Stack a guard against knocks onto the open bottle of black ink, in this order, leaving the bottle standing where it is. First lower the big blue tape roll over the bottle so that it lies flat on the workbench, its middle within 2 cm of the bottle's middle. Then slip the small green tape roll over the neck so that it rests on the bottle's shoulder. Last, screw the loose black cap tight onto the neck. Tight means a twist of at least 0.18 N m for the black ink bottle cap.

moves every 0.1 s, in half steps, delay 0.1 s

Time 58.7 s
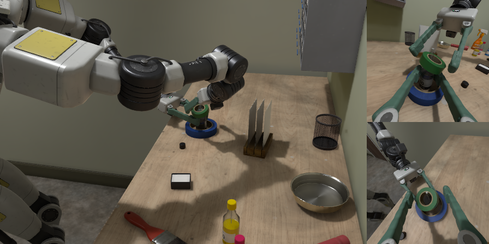C528 R511652557471562573593500536085e474590457 L514665554577519439438500422034e407609645

R503458483499486486500
R504458472496476475500
R503468465493468467500e509438491
R502480467494464465500e508434493
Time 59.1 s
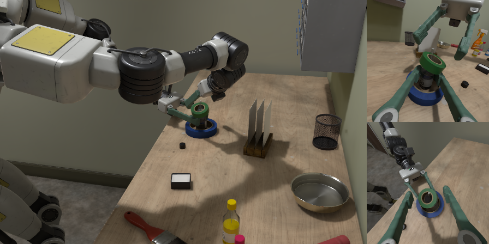C528 R512644552472568568587487549085e476580455 L514665554577519439438500422034e407609645

R501490469493462467500 L500500500
R499498472493460467500
R499502477494460469462
R498504478493458471500e502452517
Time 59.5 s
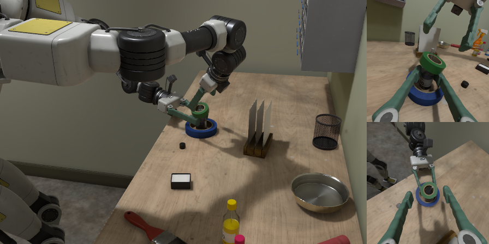C528 R512642546472578556563470572085e477570456 L514665554577519439438500422034e407609645

R498504478493456471500e503450520
R496504479492456473500e502460522
R494508478491456475500e500466521
R493510480493454476500
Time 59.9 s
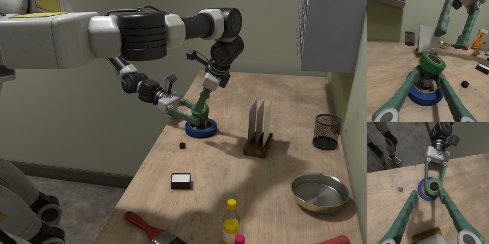C528 R511643541473586543528464589047e477560460 L514665554577519439438500422034e407609645

R493510480493454476500
R489512478492454477500
R485512478492454477500
R480516478492454477500
